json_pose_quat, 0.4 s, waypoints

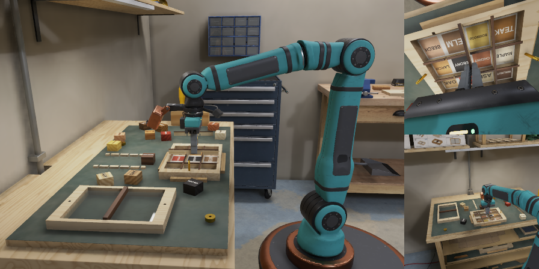R 549 108 70, 0 0 -100, 2 100 0, 4. Base. Camera 443 1218 466, 7 -95 -29, -100 -7 -1
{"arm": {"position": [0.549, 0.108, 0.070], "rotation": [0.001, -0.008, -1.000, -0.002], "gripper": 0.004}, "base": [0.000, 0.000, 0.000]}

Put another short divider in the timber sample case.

{"arm": {"position": [0.549, 0.109, 0.051], "gripper": 0.000}}
